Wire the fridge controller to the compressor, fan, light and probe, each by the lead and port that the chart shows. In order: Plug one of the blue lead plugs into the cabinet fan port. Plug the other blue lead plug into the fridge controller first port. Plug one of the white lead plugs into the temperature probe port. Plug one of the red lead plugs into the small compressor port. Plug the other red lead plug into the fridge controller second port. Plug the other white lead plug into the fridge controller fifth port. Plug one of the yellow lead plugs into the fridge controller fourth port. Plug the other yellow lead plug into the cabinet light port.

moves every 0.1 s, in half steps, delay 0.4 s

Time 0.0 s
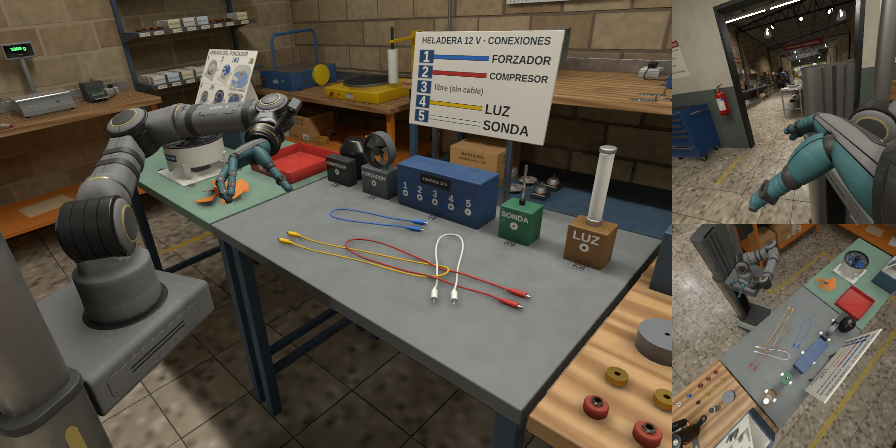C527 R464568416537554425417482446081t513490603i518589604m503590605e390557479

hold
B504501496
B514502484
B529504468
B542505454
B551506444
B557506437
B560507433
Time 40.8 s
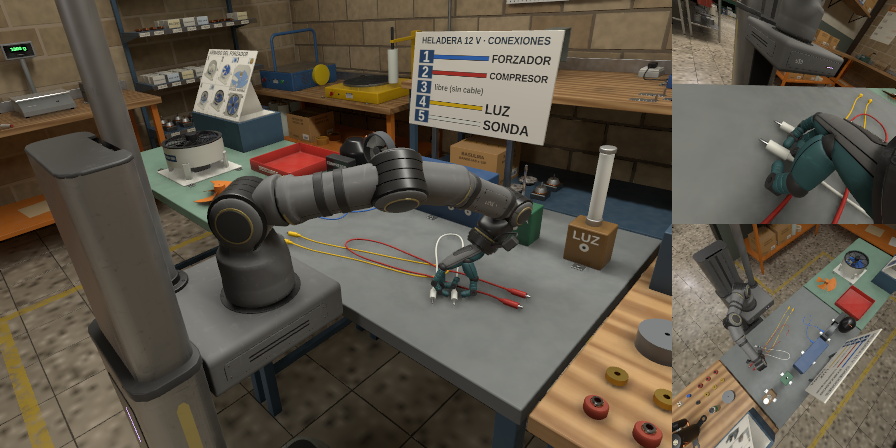C527 R549645438492592461402501521012t514522590i514556591m506536562e519569416

Rt500502501i500498501
Rt500505501i500496501
hold
Ri501495500
Ri501495500
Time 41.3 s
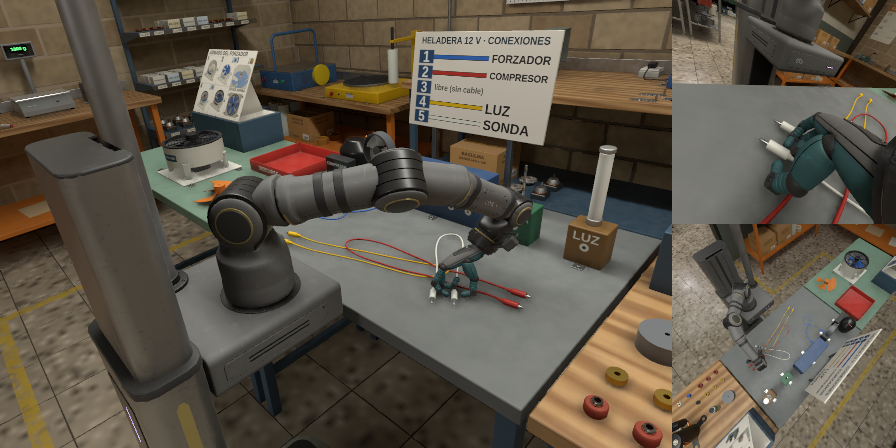C527 R549645438493592461402501521012t515522590i514557591m506536562e519569416

Ri501495500
Rt499502500i500495500
Rt500500499i500499499
Rt500504497i501496497m500500498
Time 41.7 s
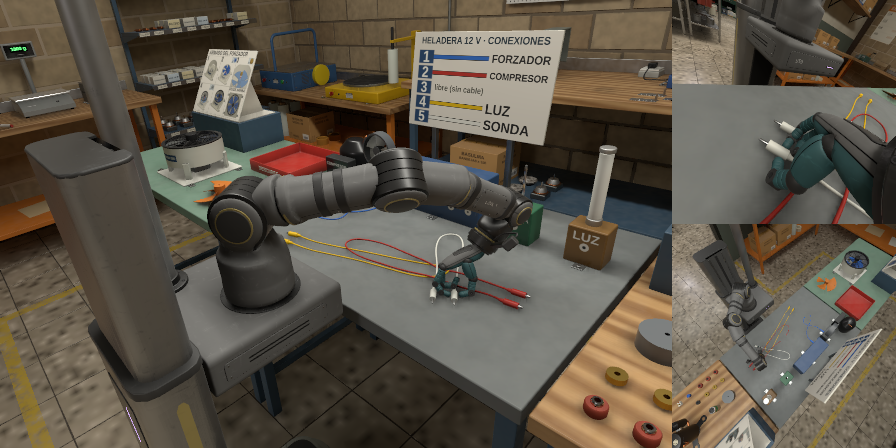C527 R549645438493592461402501521006t515526591i515553592m506536562e519569416

Rt500507496i501493495m500500497
R500498500t500506497i501494497
R500484502t500504499i500496499m500500497
R502472504500502500500t500503500i500497500m500500497
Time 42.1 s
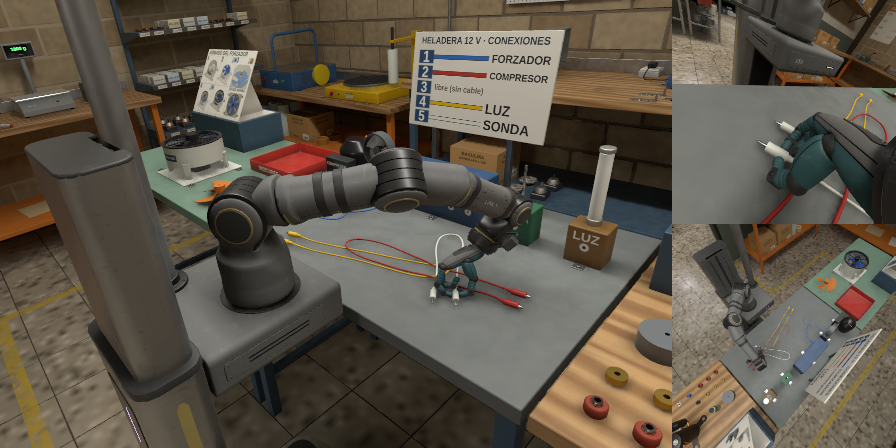C527 R549645438493592461402501521003t515527591i515549592m506536562e519569416

R506470506500514502500
R508478508498526502500i501496498m500500497
R514482511496542502500t501504499i501495498
R515482515494552502500
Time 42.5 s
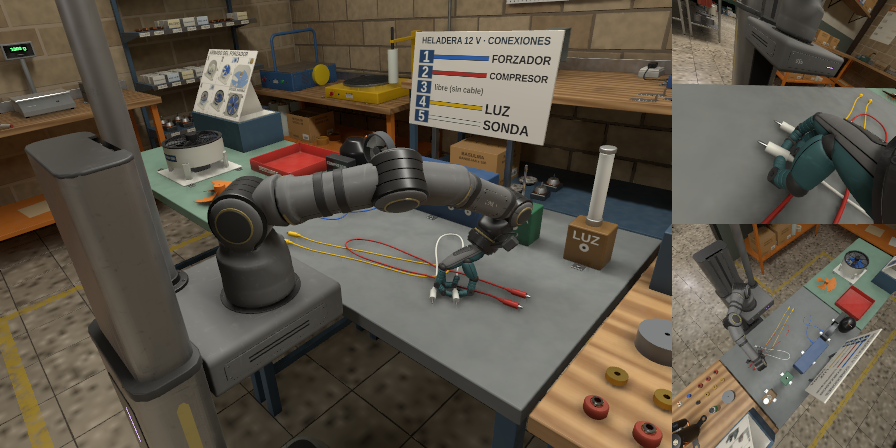C527 R549644438492592461402501521002t515527589i515548591m506536559e519568416

R519480519494560504500t501505498m500501498
R521480521494564504500
R523480521494566504500
R523482521494566502500i501495497
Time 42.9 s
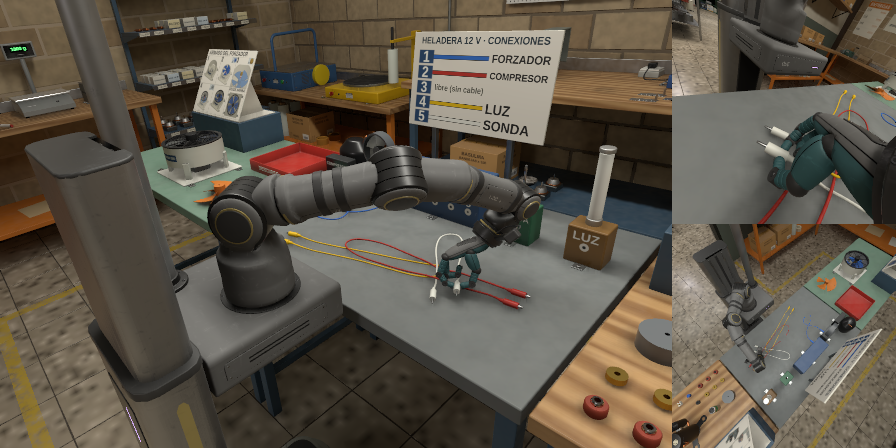C527 R550640439486591462406500535003t515527590i515548592m506537555e519568416

R523482523494564502500
R525484525494564502500t501506498i501494497
R525486525494566504500t501505498i501495498e495498470
R525488525494566504500t501506498e491490466
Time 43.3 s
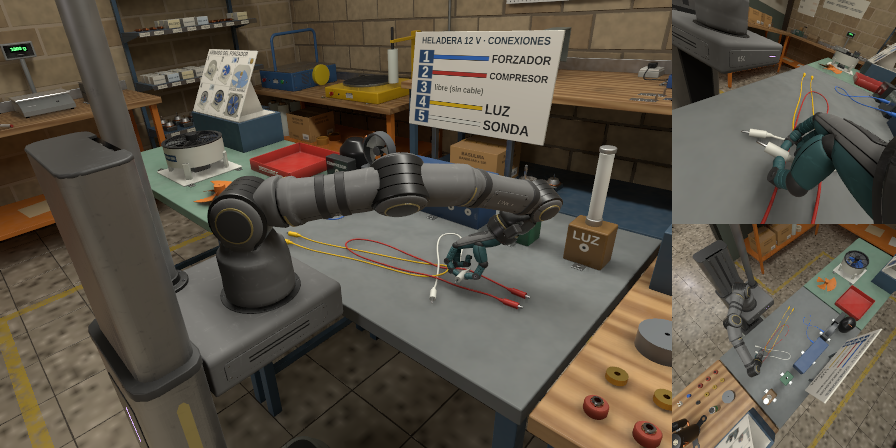C527 R554636443470589467427501569003t515527590i515548592m506537553e520571416

R523490523496566502500i501494497
R521492521494566502500t501507497i501493496
R521494519494566502500t501508496i501492495m500500499
R521496519494566502500t501509496i502491495
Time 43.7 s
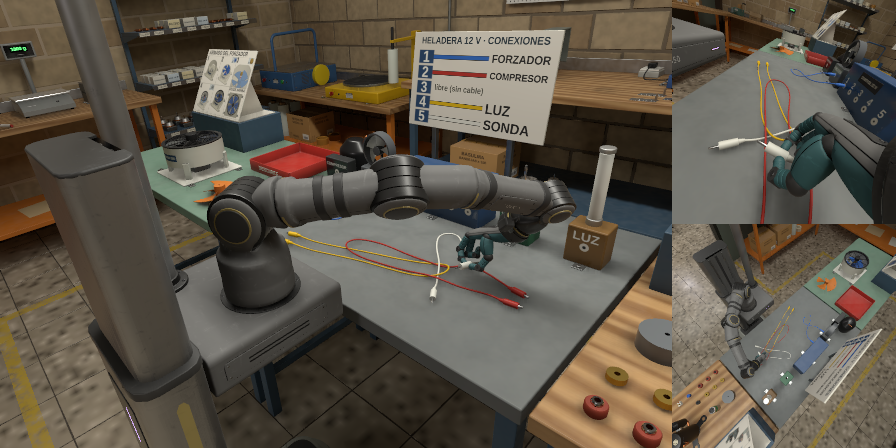C527 R558633448457588479462504592003t515527590i516548592m506538553e519570412

R521498521496564502500
R521498521496564502500t501509496
R521498521494566502500i500491495
R521498523494566502500
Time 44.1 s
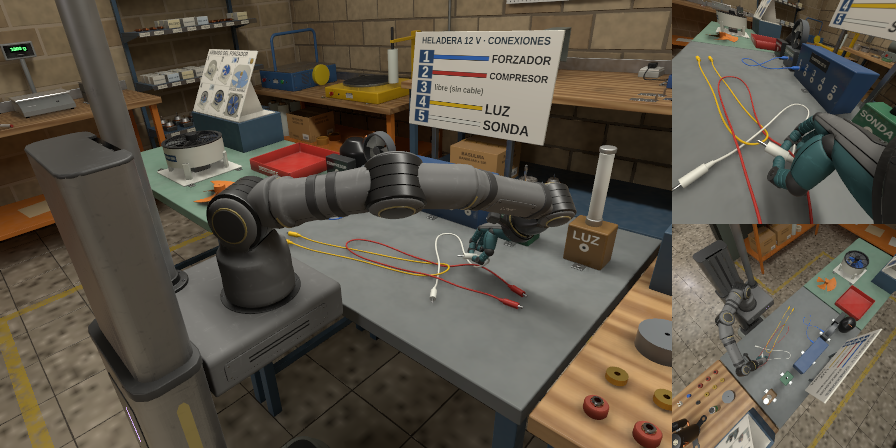C527 R561632452450586493498507600003t515527590i515548592m506538553e517566406

R521498523494566502500
R521500523494566504500
R521500523494566504500
R519500523494564502500
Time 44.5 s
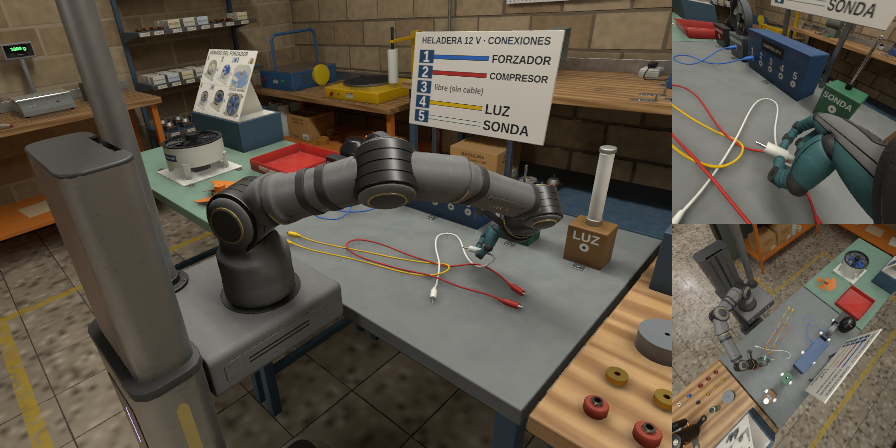C527 R566631457450586514544511589002t515528590i517547592m506537552e513558401

R519500523494564502500
R517500523494564502500
R517502523492566502500
R519504523492566502500t502508497i502492495
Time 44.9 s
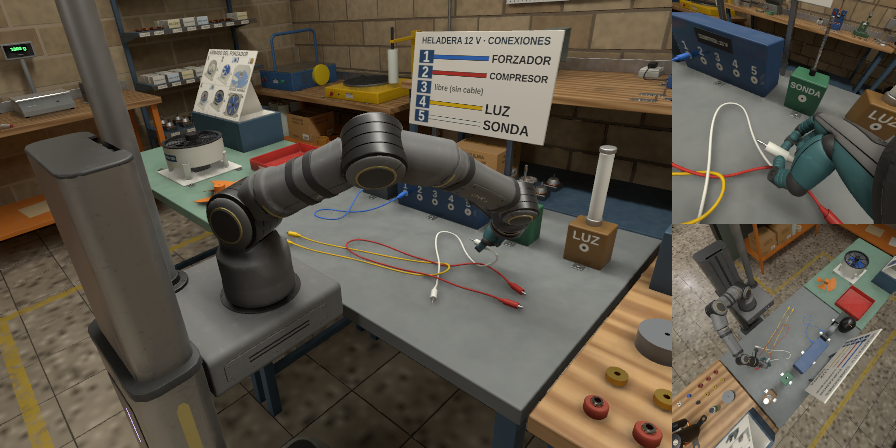C527 R570631462457585530576516563002t515528590i515547592m506537552e509550401

R521504527492566502500t502509497i502491495
R523504531492564502500t501509496
R525506533492564502500
R525506531492566502500
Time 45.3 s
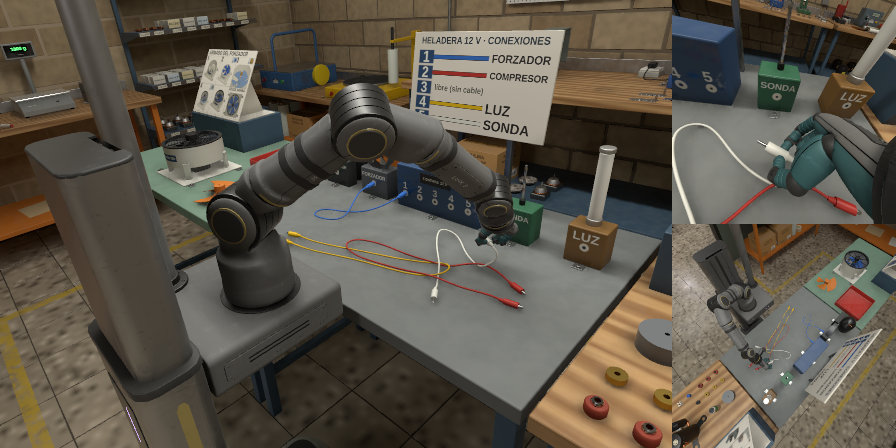C527 R574631466471586542595520526002t515528590i515547592m506537552e506541409

R525506529492566502500
R523506529492566502500
R521506529492562502500
R519504527492556500500
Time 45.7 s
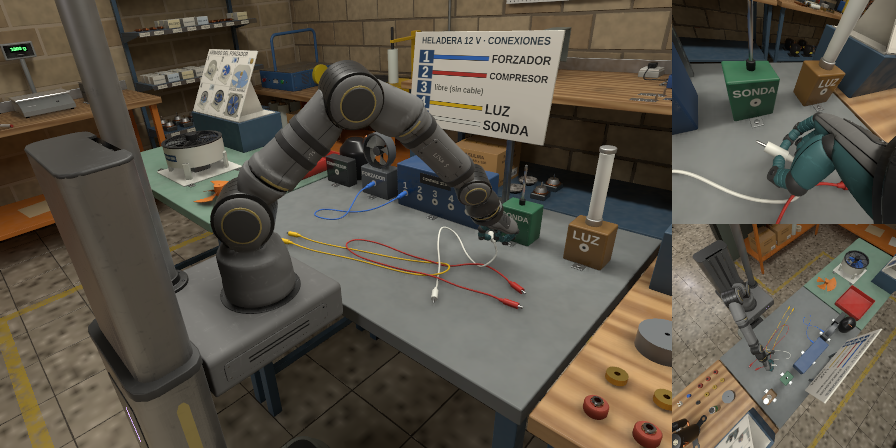C527 R578633472488588546596522484002t515528590i517548592m506537552e503536430

R515504523492546500500
R509504516494534500500
R506504510496520500500
Rt502507497
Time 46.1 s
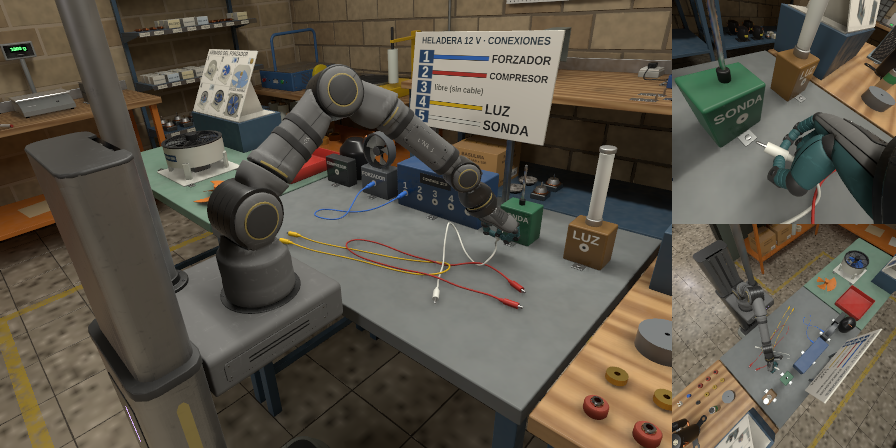C527 R583634476505589545581523445002t515528590i517548592m506537552e495541457

Rt502504499i500494497
Rt501503499i499495497
Ri500495497m500500501
hold
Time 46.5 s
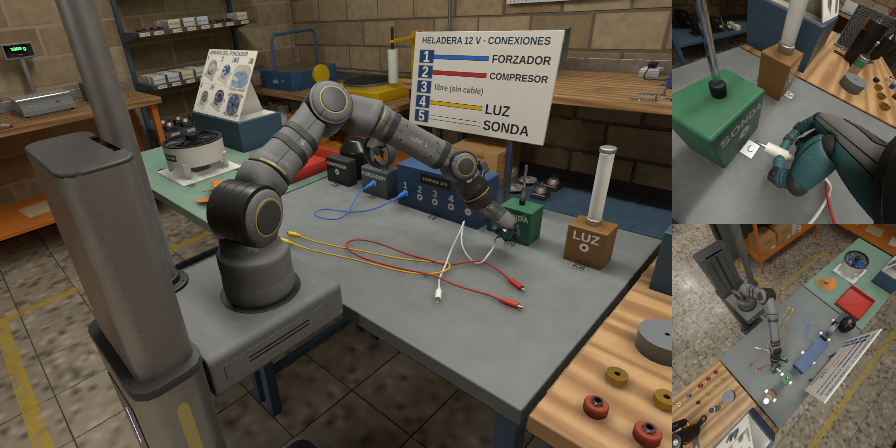C527 R586635480516591539565520427002t515528590i517548592m506537552e491550468

Ri501496498
hold
hold
hold
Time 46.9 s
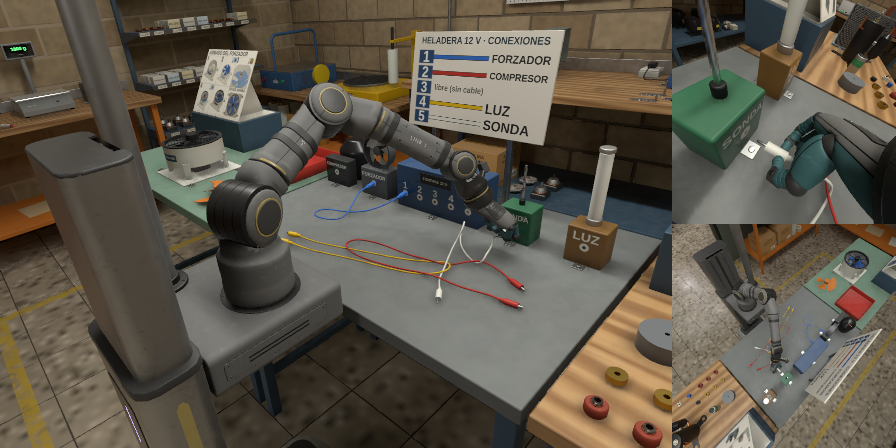C527 R586635480516591539565520426003t516527591i515547592m506537553e491551469

hold
R508500504502500498500
R514500509506500496500
R518500511506498496500
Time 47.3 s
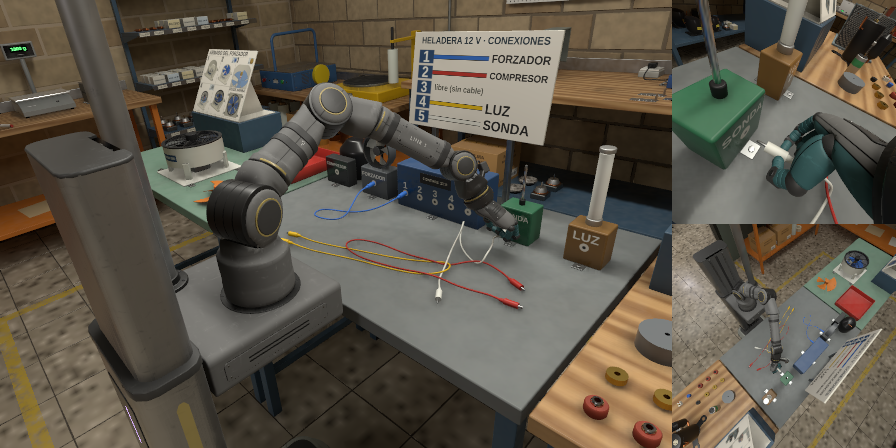C527 R586635480516591539565520427003t516527591i516548592m506538553e491551469

R516498509
R512500508502498498500
R508500506
R508498506
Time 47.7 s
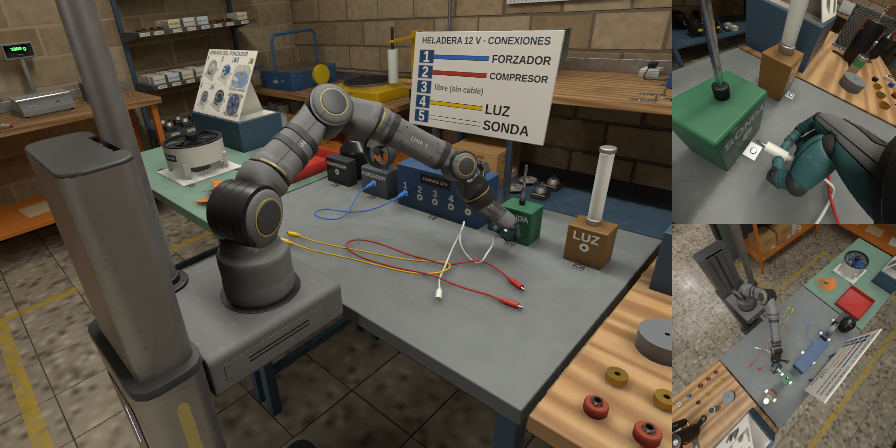C527 R587635481517590540565520427003t516527591i516548592m506538553e491551469

R508498506
hold
hold
Rt501505498i501495497
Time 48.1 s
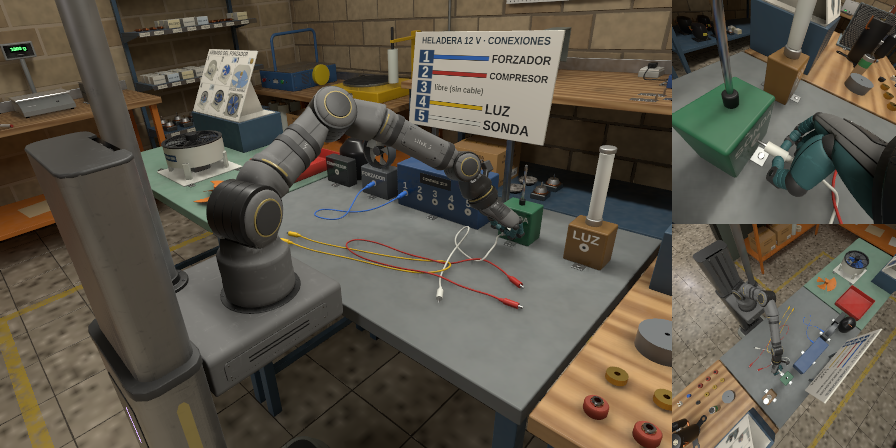C527 R589635482518589542566521428003t516527591i516548592m506538553e493553468

Rt501506498i501494496
Rt501507498i501493496
Rt501510496i501491495
R502500502500502500500t502516492i503486491
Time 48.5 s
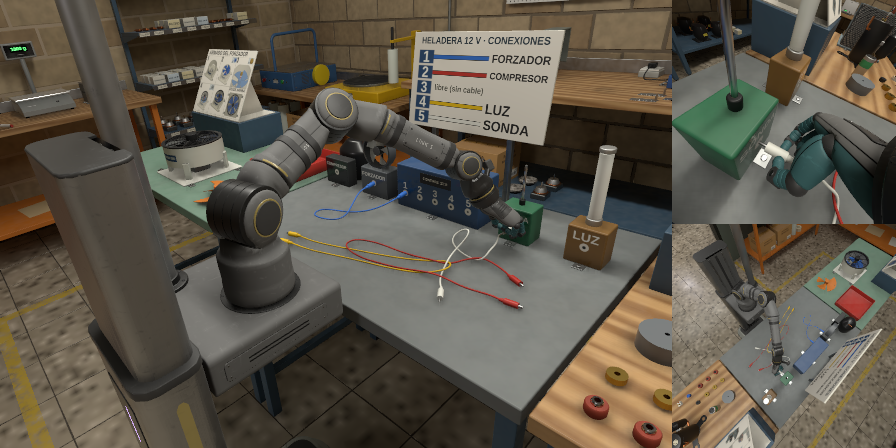C527 R590635483518589542566521428003t516527591i516548592m506538553e493553468

R504500502500506500500t503522486i505481485
R506500504500512500500t503522487
R508500506500516500500i505480485
R510498508500518500500
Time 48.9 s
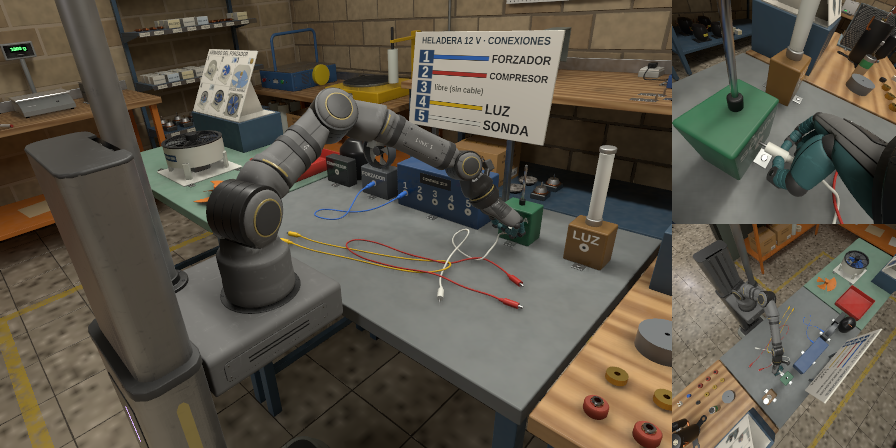C527 R590635483518589542566521428003t515527591i515547591m506538553e493553468

R510500512500522500500m500500499
R512500512500524500500
R512498512500524500500
R513498515500518500500
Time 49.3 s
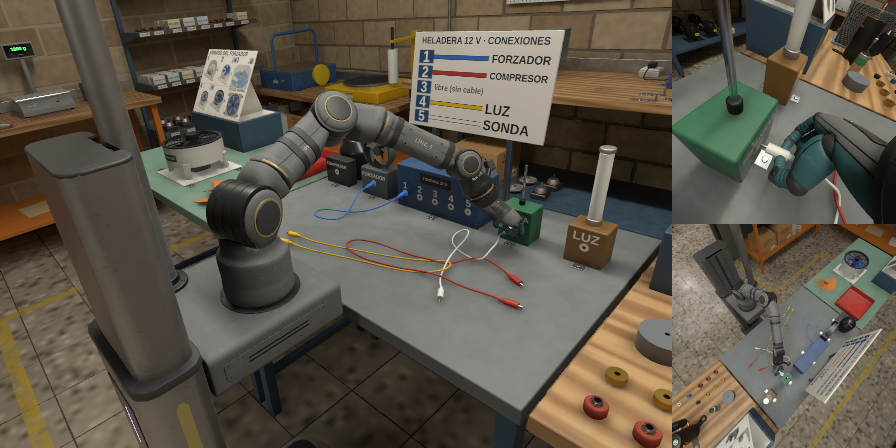C527 R591635483520589541561521424001t514528590i516547591m506538553e493556470

R515500517500512500500
hold
R510500510500500500500
R504498504502484500500
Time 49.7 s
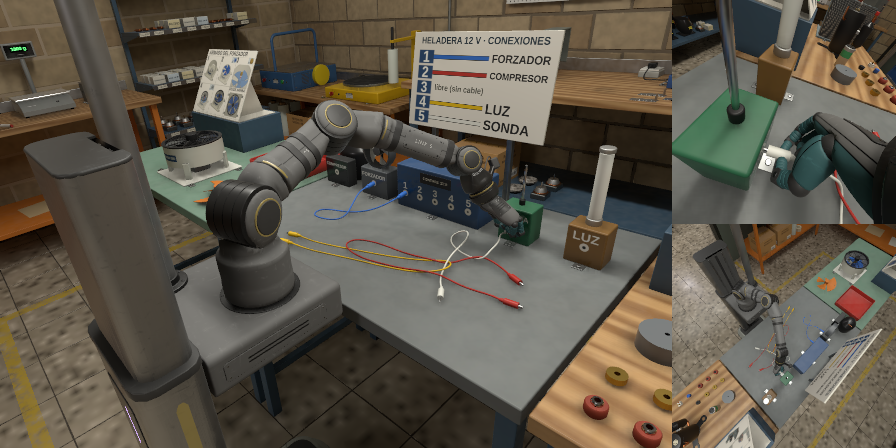C527 R592635484526589537550521416001t511529590i516547591m506537552e493561472

R502498500502470500500
R498498496502462500500
R496498494500462500500t506521487i505481486
R498498496500474500500
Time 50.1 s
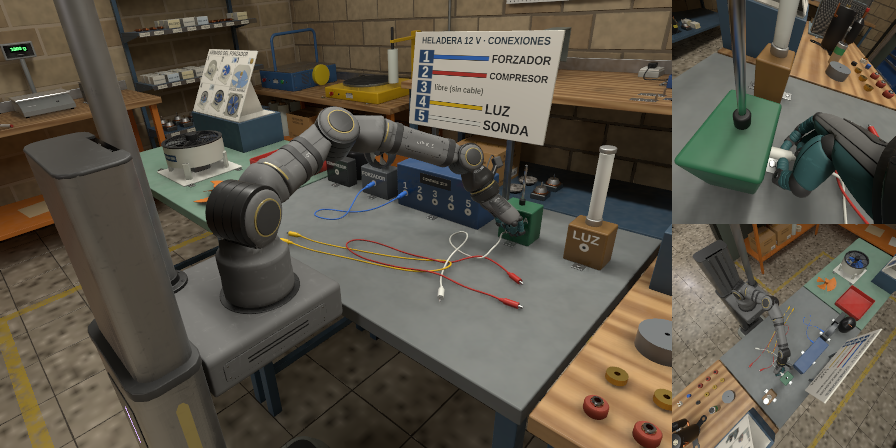C527 R593635485527589536545521413000t510529590i516547591m506537552e494564472

Rt503520487i504482487
Ri504481487
Rt503521486i505480486
hold
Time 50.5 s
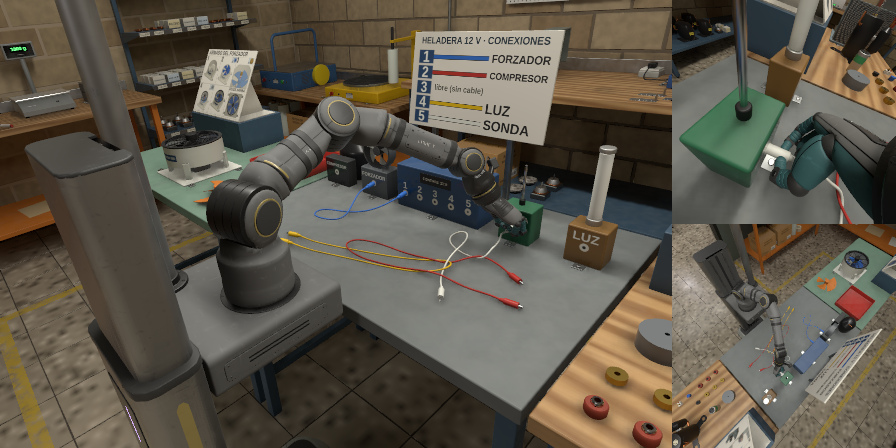C527 R592635485521589541560522423001t513528590i516547591m506537552e494557470

Rt502517490i504484490
Rt500506497i501494497
Rt500499500i501500500
Rt500499500i500501500
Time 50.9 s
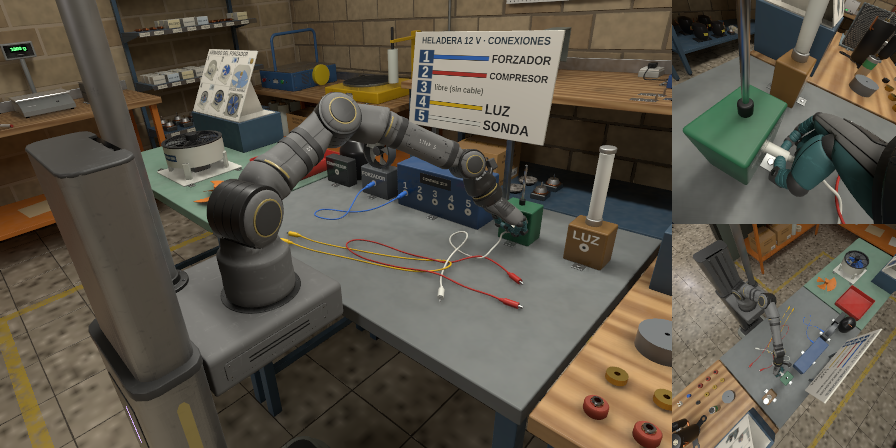C527 R592635485517589542566521428001t514528590i516547591m506537552e495556468

Rt500499499i500502499
Rt500498499i500502499
Rt499495499i499506499m500500502
Rt500493501i499508500m500499505
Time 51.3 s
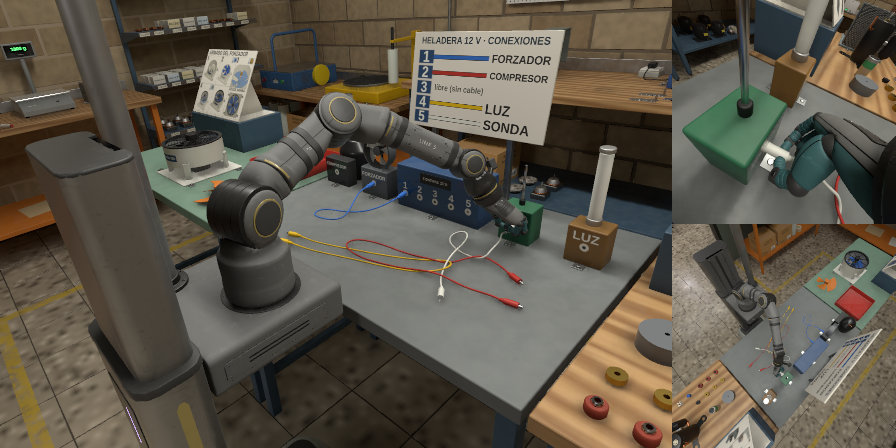C527 R592635485517589542566521428003t514527591i515548592m506537552e495556468

Rt500497500i499506500m500498506
Rm500499506
R500496500m500500505
R494478492
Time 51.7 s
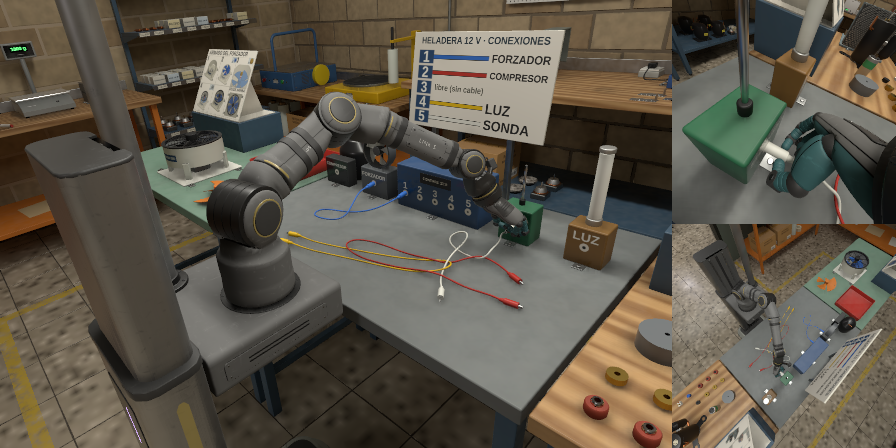C527 R592635485517589542566521428009t514523590i515553591m506537553e495556468

R487460479498506500500
R477464461496524500500m499500501
R472482447492542502500
R467498433490554502500t500501500
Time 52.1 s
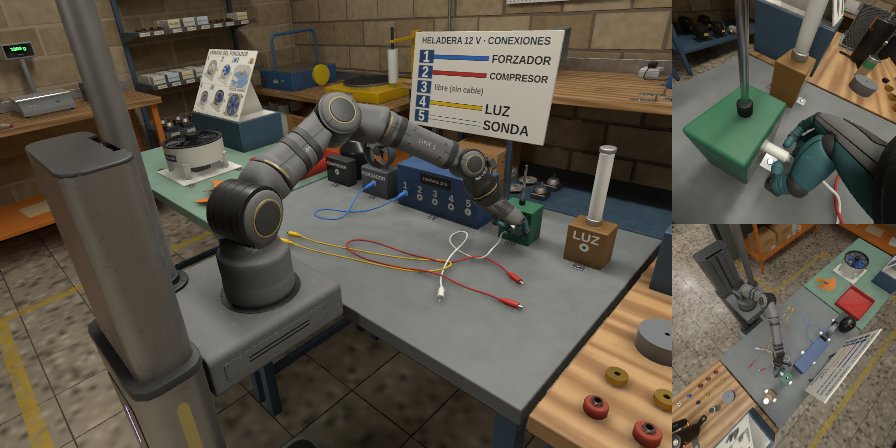C527 R592635485517589542566521428013t514521590i514557591m506536560e495555468

R463504423490560502500
R465504423490562500500
R467502429490562502500
R469500433488562502500
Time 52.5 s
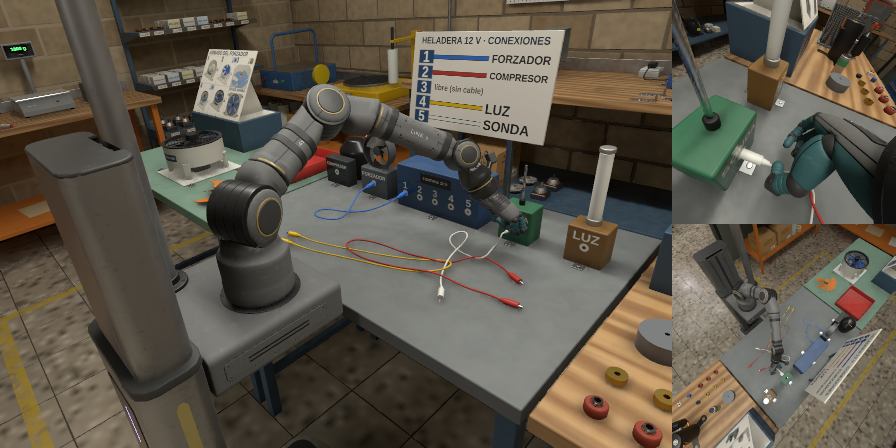C527 R588630477524590536553519417013t514521590i514557591m505536562e490552470

R469500431488562502500
R471502431488562502500
R471506433490562502500
R469512431490562502500
